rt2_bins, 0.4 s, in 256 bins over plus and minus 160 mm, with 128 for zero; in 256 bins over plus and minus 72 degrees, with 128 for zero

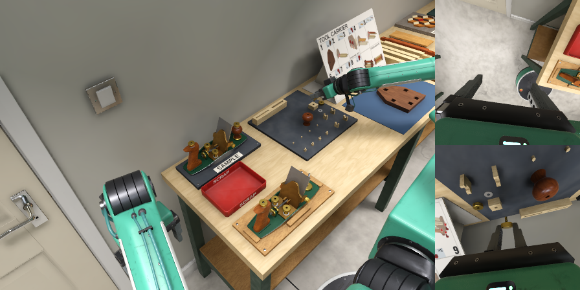R 647 -389 99, 76 -2 -65, 8 99 7, 24. L 463 527 260, 0 0 -100, 0 -100 0, 110. Base. Camera 90 627 894, 56 -46 -69, -69 -72 -9

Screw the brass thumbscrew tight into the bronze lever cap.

0 92 188 143 174 145 120 255 128 128 128 128 128 128 0 128 128 128
